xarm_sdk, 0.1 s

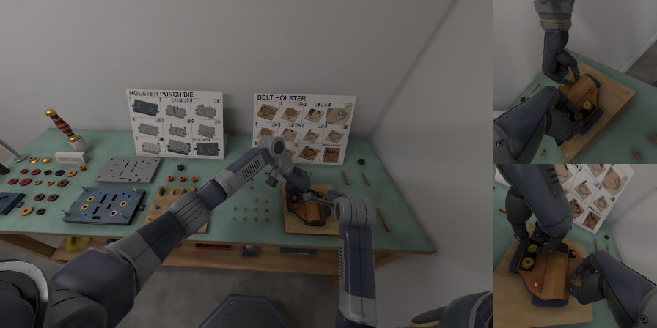R 433 -254 46, 0 1 -100, 94 -35 -1, 0, tips 14 37 123, 16 60 124, 6 44 67, -10 40 60, -21 40 54. L 488 -154 49, 0 1 -100, 23 97 1, 2, tips 18 -36 123, 16 -62 125, 7 -44 68, -10 -40 60, -21 -39 54. Base. Head 3 48. Camera 113 5 640, 67 3 -74, 5 -100 0
right.set_servo_cartesian([433.1, -254.4, 45.8, -179.7, -0.5, 69.6])
right.set_gripper_position(0)
right.move_thumb(14.1, 37.0, 123.1)
right.move_index(16.2, 60.1, 124.1)
right.move_middle(6.4, 43.8, 66.9)
right.move_ring(-9.6, 40.2, 59.5)
right.move_little(-21.1, 39.6, 53.9)
left.set_servo_cartesian([488.1, -154.5, 49.4, 179.6, 0.2, 166.7])
left.set_gripper_position(18)
left.move_thumb(18.2, -36.3, 123.1)
left.move_index(16.1, -62.4, 125.0)
left.move_middle(6.6, -44.2, 68.1)
left.move_ring(-9.7, -40.5, 59.6)
left.move_little(-20.8, -39.2, 54.0)
base.move(0.0, 0.0, 0.0)
head.move(3.0, 48.0)

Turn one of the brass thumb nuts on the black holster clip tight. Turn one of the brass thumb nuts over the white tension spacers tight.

right.set_servo_cartesian([433.0, -258.6, 46.2, -179.9, 0.0, 53.9])
right.move_thumb(17.3, 50.8, 118.3)
right.move_index(17.6, 47.9, 119.9)
right.move_middle(6.4, 43.8, 64.4)
right.move_ring(-9.7, 40.3, 58.2)
right.move_little(-21.0, 40.3, 52.1)
left.set_servo_cartesian([488.4, -154.8, 50.1, 180.0, -0.1, 151.4])
left.set_gripper_position(1)
left.move_thumb(15.8, -48.5, 118.7)
left.move_index(18.4, -45.7, 118.7)
left.move_middle(6.6, -44.2, 65.5)
left.move_ring(-9.8, -41.0, 58.2)
left.move_little(-20.5, -39.1, 52.8)
base.move(-0.1, -0.1, 0.0)
head.move(3.1, 48.0)
